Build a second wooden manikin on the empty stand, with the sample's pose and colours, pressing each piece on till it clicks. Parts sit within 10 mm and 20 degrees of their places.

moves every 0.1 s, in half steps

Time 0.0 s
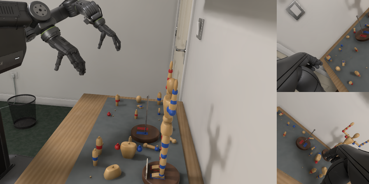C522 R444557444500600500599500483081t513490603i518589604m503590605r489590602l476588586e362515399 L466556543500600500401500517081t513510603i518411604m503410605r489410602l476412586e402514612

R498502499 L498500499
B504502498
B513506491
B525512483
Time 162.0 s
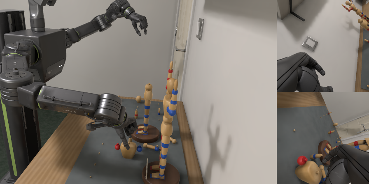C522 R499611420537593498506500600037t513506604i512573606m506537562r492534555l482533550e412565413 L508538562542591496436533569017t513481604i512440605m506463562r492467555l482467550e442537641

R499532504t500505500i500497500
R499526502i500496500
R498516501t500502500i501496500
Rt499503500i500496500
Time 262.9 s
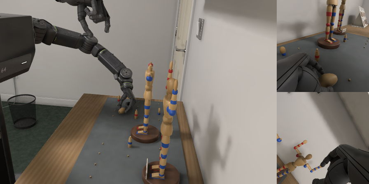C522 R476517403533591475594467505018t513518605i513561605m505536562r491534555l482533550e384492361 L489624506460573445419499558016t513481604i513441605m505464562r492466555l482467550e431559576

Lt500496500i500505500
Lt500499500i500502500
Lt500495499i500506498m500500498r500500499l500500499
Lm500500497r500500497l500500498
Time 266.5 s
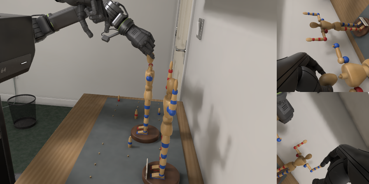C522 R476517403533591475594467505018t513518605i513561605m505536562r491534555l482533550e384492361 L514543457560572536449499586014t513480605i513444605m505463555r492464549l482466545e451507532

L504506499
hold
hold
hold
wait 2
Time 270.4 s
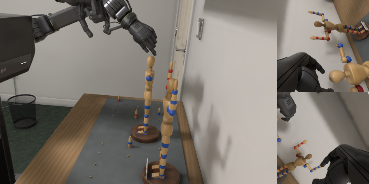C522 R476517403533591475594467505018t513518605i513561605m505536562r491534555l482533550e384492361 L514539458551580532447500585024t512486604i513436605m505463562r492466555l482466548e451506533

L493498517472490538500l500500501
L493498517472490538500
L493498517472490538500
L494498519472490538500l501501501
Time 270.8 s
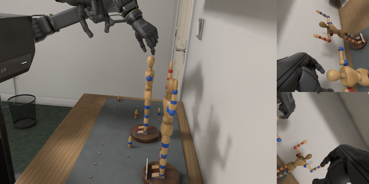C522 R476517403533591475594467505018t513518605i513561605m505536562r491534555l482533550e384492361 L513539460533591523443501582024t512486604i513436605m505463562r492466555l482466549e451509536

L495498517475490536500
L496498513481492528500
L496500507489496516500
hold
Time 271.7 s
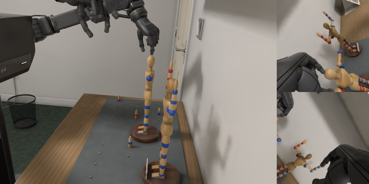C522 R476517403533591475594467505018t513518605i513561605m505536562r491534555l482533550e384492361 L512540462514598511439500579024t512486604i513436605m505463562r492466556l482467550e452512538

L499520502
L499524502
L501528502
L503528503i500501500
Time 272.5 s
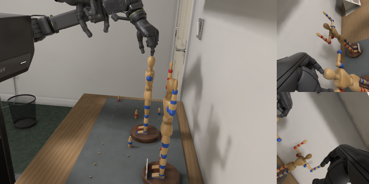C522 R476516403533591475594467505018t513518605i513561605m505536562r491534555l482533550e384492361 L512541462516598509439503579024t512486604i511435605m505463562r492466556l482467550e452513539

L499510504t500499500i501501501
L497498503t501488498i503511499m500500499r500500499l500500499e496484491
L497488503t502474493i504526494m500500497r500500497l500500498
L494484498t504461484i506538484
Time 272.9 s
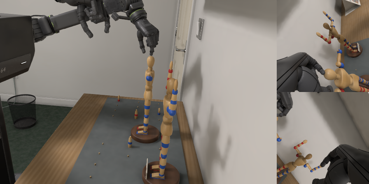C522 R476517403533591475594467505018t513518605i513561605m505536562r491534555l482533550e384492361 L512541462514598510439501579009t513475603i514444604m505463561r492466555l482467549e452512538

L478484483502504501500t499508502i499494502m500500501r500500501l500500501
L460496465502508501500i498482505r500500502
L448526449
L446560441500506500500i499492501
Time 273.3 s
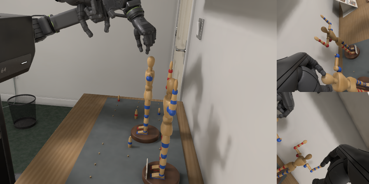C522 R476516403533591475594467505018t513518605i513561605m505536562r491534555l482533550e384492361 L509539459514598510440500580012t513478604i513443605m505463562r492466555l482467550e452510537

L452592444t500503500
L458612450500500500500e513528483
L466624461499496502500e516536480
L471630464499492502500e516538475
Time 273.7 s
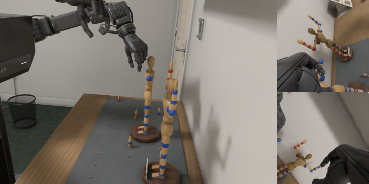C522 R476517403533591475594467505018t513518605i513561605m505536562r491534555l482533550e384492361 L501555450514598511441500581020t512483604i513438606m505463562r492466555l482467550e454515534

L477634466500490500500e517544470
L483634466498488499500e517546463
L487634465498486499500
L491636466498486499500
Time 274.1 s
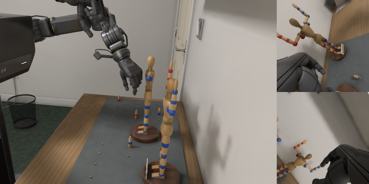C522 R476516403533591475594467505018t513518605i513561605m505536562r491534555l482533550e384492361 L499573445513598512437499578020t512483604i513438606m505463562r492466555l482467550e456522529

L496636465498488499500
L499636466500488500500
L505632468500488500500e507574446
L510628474501490498500e504570445
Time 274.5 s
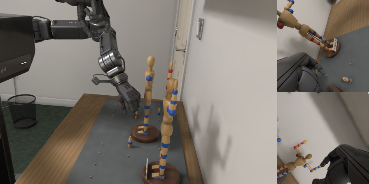C522 R476517403533591475594467505018t513518605i513561605m505536562r491534555l482533550e384491361 L498597439512599512431499572020t512483604i513438606m505463562r492466555l482467550e459533521

L512614479499492498500
L513596485
L509564490
hold
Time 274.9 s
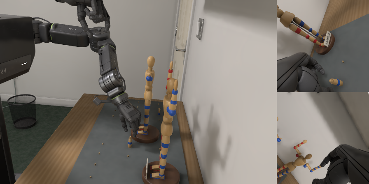C522 R476517403533591475594467505018t513518605i513561605m505536562r491534555l482533550e384492361 L500613435512598513429500570020t512483604i513438606m505463562r492466555l482467550e458543514

hold
hold
hold
hold
L499514502t501494500i500506500
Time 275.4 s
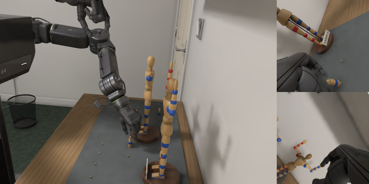C522 R476517403533591475594467505018t513518605i513561605m505536562r491534555l482533550e384492361 L501614435512598512429500570020t512483604i513438606m505463562r492466555l482467550e458544514

L499526502
L499532502t500494500i500506500
L499528502t500495500i500506500
Li500506500
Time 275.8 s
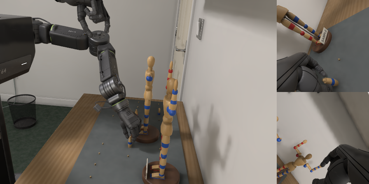C522 R476517403533591475594467505018t513518605i513561605m505536562r491534555l482533550e384492361 L501618435512598512428500570010t513477605i513445606m505463562r492466555l482467550e458547513

Lt500496500i500506500
L498504501t500496500i501507500
Lt500495500i501506500
Lt500499500
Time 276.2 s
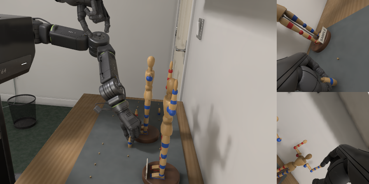C522 R476517403533591475594467505018t513518605i513561605m505536562r491534555l482533550e384492361 L501619435512598512428500570004t513473605i513450606m505463562r492466555l482467550e458547513

Lt500495498i501506497r500500499
Lt501493498i501508497m500500497r500500497l500500498
Lt501490497i501509497
Lt501491498i501508498l501500498
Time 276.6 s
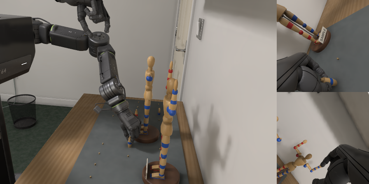C522 R476517403533591475594467505018t513518605i513561605m505536562r491534555l482533550e384492361 L501620435512598512428500570003t513473605i513452606m505463560r492466553l482467548e458548513

Lm500500497r500500498l501499498
Lr500500498
L499496504
L499492504i501509497m500500498r500499498l500500498
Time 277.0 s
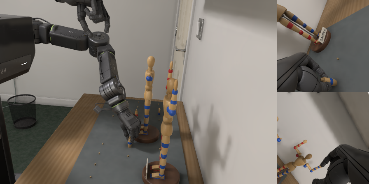C522 R476517403533591475594467505018t513518605i513561605m505536562r491534555l482533550e384492361 L501619435512598512429500570003t513472605i513452606m505463557r492466551l483466546e458547513

L499482502
L498472501
L497452503e503462503
L494430505
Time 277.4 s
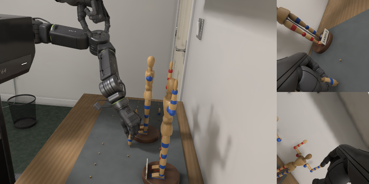C522 R476517403533591475594467505018t513518605i513561605m505536562r491534555l482533550e384492361 L501615435512598512429500570003t513473605i513452606m505463556r492465550l482466545e458545514

L492404506
L489384509
L485368514
L483362516e495418530
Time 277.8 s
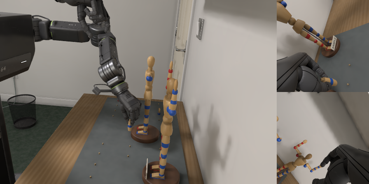C522 R476517403533591475594467505018t513518605i513561605m505536562r491534555l482533550e384491361 L500599436513598512428501570003t513473605i513452606m505463556r492465550l482466545e459535518

L485356516e490412526
L488354513
L497352512
L504354507
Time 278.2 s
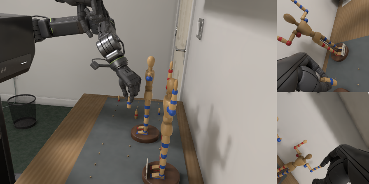C522 R476517403533591475594467505018t513518605i513561605m505536562r491534555l482533550e384492361 L498579438513598512428501570003t513473605i513452606m505463556r492465550l482466545e457522522

L516356503
L528360498e483442478
L544370492
L559384490
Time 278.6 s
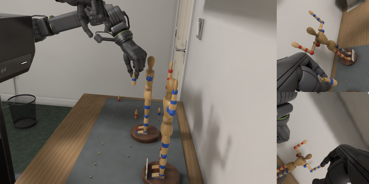C522 R476517403533591475594467505018t513518605i513561605m505536562r491534555l482533550e384492361 L502554438512598512428500570003t513473605i513452606m505463556r492465550l482466545e455513520

L567422491
L565460492
L547488495
hold
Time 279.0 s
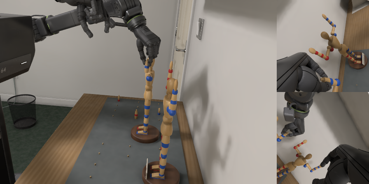C522 R476517403533591475594467505018t513518605i513561605m505536562r491534555l482533550e384492361 L512544436512599512429500570003t513473605i513452606m505463556r492465550l482466545e454512512

hold
L501500502501498498500
hold
hold
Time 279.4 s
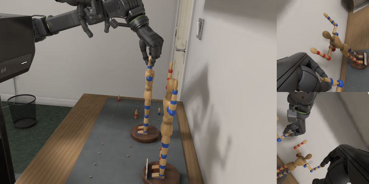C522 R476517403533591475594467505018t513518605i513561605m505536562r491534555l482533550e384492361 L514544436512598513428500570003t513473605i513452606m505463556r492465550l482466545e454513511

hold
L497504503498500499500
L499504504496500499500
L498506506
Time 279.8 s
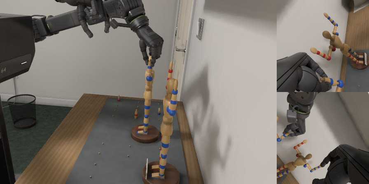C522 R476517403533591475594467505018t513518605i513561605m505536562r491534555l482533550e384492361 L514544436512598512428500569003t513473605i513452606m505463556r492465550l482466545e454513511

L499508504
L497510503
L498512501
L498514501
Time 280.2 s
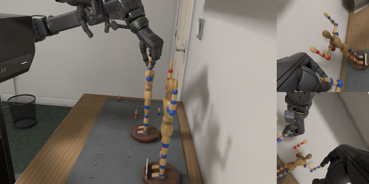C522 R476517403533591475594467505018t513518605i513561605m505536562r491534555l482533550e384492361 L514545436512599511428501569003t513473605i513452606m505463556r492465550l482466545e454513512

L497514503
hold
hold
hold
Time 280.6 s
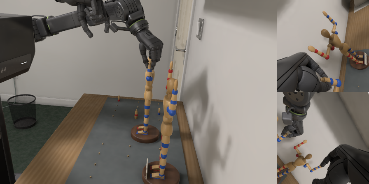C522 R476517403533591475594467505018t513518605i513561605m505536562r491534555l482533550e384492361 L514547436513599511428501569003t513473605i513452606m505463556r492465550l482466545e454514512

hold
hold
Lt501494498i501506498
L497500503t500498499i500502499
Lt500501500i500499500
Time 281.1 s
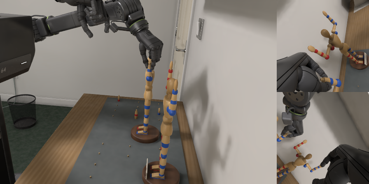C522 R476517403533591475594467505018t513518605i513561605m505536562r491534555l482533550e384492361 L514547436513599511428501569003t513473605i513452606m505463556r492465550l482466545e454514512

Lt500501500i500499500
L497498503t500502500i500498500
L497494503t500503500i500498500
L497474503t500505500i499493500m500500501r500500501l500500501
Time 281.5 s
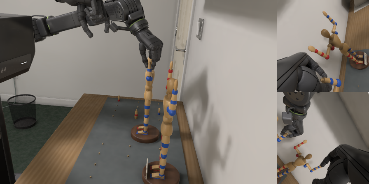C522 R476517403533591475594467505018t513518605i513561605m505536562r491534555l482533550e384492361 L514547436512599511428501569006t513475605i513450606m505463556r492465550l482466545e454514513

L494456505498498501500t500509500i499489500m500500502r500500502l500501502
L489456509492492506500t500506500m500499503
L481470515486486513500i500495499m500499503l500501502
L475486522482480518500m500500502r500500502e498488529
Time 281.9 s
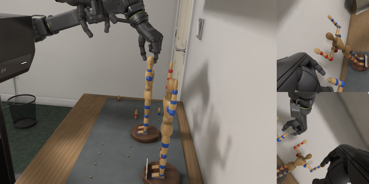C522 R476517403533591475594467505018t513518605i513561605m505536562r491534555l482533550e384492361 L513541437510599508426501567019t513482605i512440606m505462559r492465551l482468547e454512513

L474496524480478519500m500500502l500500501
L480498519485482514500l500500501
Lm500500502r499500502l500500501
Ll500500502
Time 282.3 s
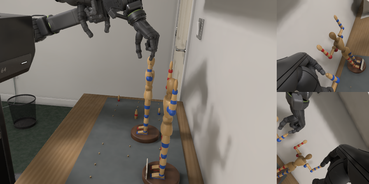C522 R476517403533591475594467505018t513518605i513561605m505536562r491534555l482533550e384492361 L509540440501600500419500559019t513483605i513439605m505463561r492465553l482468548e454511518

Lt500499500
Lm500501501
Lr500501501
L497502503
L498508501
L498512501
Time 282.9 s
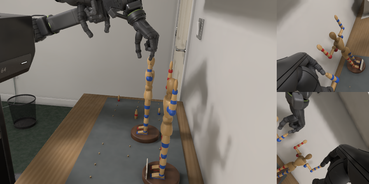C522 R476517403533591475594467505018t513518605i513561605m505536562r491534555l482533550e384492361 L509540440500600500419500559018t513482605i513439605m505464562r491466555l482468550e454511518

L499520498
L499524496
L500526494
L499528496
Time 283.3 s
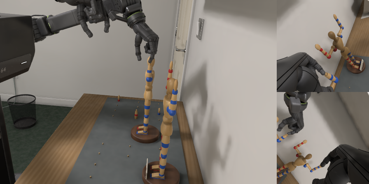C522 R476516403533591475594467505018t513518605i513561605m505536562r491534555l482533550e384491361 L509542439501600500419501559017t513482605i513440605m505464562r491466555l482468550e454512518

L501526498
hold
Li500498501
hold
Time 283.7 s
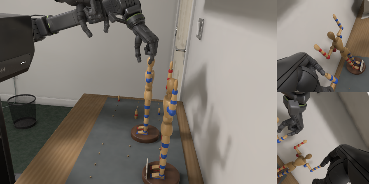C522 R476516403533591475594467505018t513518605i513561605m505536562r491534555l482533550e384492361 L509543438501600499419502559017t513482605i513441604m505464562r491466555l482468550e454513518

Li499497502
hold
hold
hold
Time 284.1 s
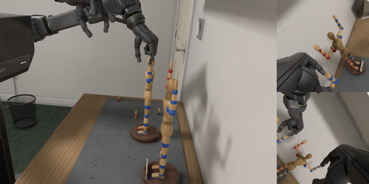C522 R476516403533591475594467505018t513518605i513561605m505536562r491534555l482533550e384492361 L509543438502600499419502559018t513482605i513439606m505464562r491466555l482468550e454513518

L499504510t500501500i499498501
L498490514i499498500
L498482514
L494480513
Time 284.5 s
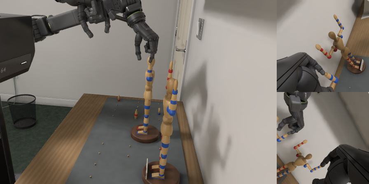C522 R476517403533591475594467505018t513518605i513561605m505536562r491534555l482533550e384492361 L509541439501600500419501559019t513483605i512438606m505464562r491466555l482468550e454512518

L476488524504500499500i500498500
L457504540507500496500i501500500e492480548
L445534561510500493500i501501500
L442568577510500493500
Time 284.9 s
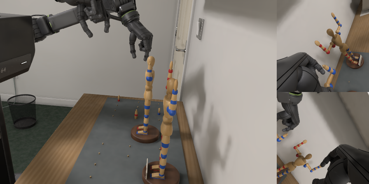C522 R476516403533591475594467505018t513518605i513561605m505536562r491534555l482533550e384491361 L504542445503600503419501559020t513483605i513437606m505464562r491466555l482468550e453510525

L453598582510500495500
L464616581507500496500
L477628579507500498500e497546576
L486634577e497552566
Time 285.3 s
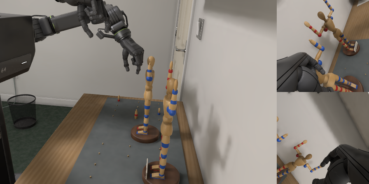C522 R476517403533591475594467505018t513518605i513561605m505536562r491534555l482533550e384491361 L499560458507600508419501559019t513483605i513438606m505464562r491466555l482468550e453515539

L494634577504500499500e494552563
L500634577504500499500
L506632581
L511630582502500499500
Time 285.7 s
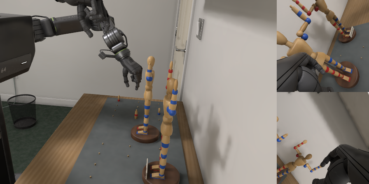C522 R476516403533591475594467505018t513518605i513561605m505536562r491534555l482533550e384492361 L499581470507599509419500559019t513483605i513438606m505464562r491466555l482468550e452524549

L515626586503500497500
L518624587505502497500e485556544
L519624585505502497500e485552537
L520620581505500497500e487550532
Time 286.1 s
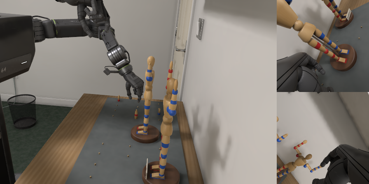C522 R476516403533591475594467505018t513518605i513561605m505536562r491534555l482533550e384491361 L503600483508599512419500559019t513483605i513438606m505464562r491466555l482468550e449533557

L519610572506500495500e486546525
L514594558e492540514
L508564538
hold
